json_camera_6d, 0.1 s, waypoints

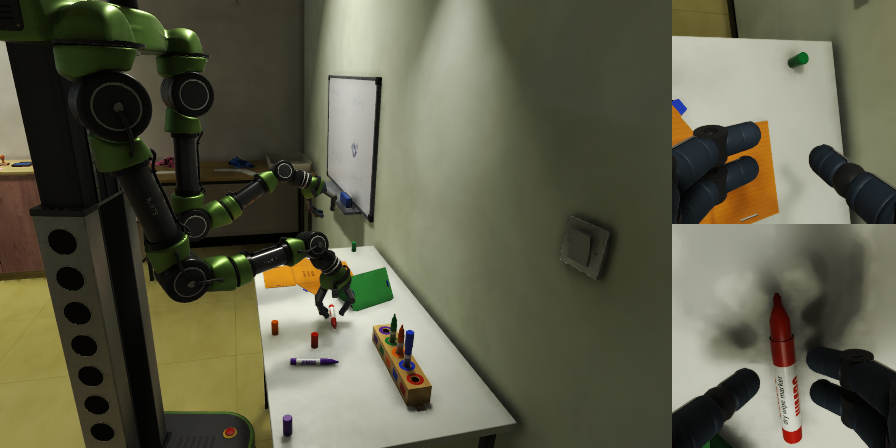R -6 257 1232, -4 90 43, -100 0 -10, 29, tips 0 -23 146, 12 22 147, -12 23 147. L -37 -51 1551, 38 68 63, 91 -38 -14, 29, tips 0 24 145, 12 -22 146, -12 -22 146. Base. Camera 1458, 3 -94 -34
{"right": {"position": [-0.006, 0.257, 1.232], "rotation": [0.088, 0.435, -0.896, -0.995, 0.002, -0.097], "gripper": 0.029, "thumb": [0.000, -0.023, 0.146], "index": [0.012, 0.022, 0.147], "middle": [-0.012, 0.023, 0.147]}, "left": {"position": [-0.037, -0.051, 1.551], "rotation": [-0.148, -0.626, 0.766, 0.914, -0.383, -0.136], "gripper": 0.029, "thumb": [0.000, 0.024, 0.145], "index": [0.012, -0.022, 0.146], "middle": [-0.012, -0.022, 0.146]}, "base": [0.000, 0.000, 0.000]}

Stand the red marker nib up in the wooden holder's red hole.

{"right": {"position": [-0.008, 0.275, 1.243], "rotation": [0.098, 0.439, -0.893, -0.995, 0.018, -0.100], "gripper": 0.029, "thumb": [0.000, -0.023, 0.146], "index": [0.012, 0.022, 0.146], "middle": [-0.012, 0.023, 0.147]}, "left": {"position": [-0.037, -0.051, 1.551], "rotation": [-0.147, -0.629, 0.764, 0.912, -0.385, -0.141], "gripper": 0.029, "thumb": [0.000, 0.024, 0.146], "index": [0.012, -0.023, 0.147], "middle": [-0.012, -0.023, 0.147]}, "base": [-0.001, -0.001, 0.000]}
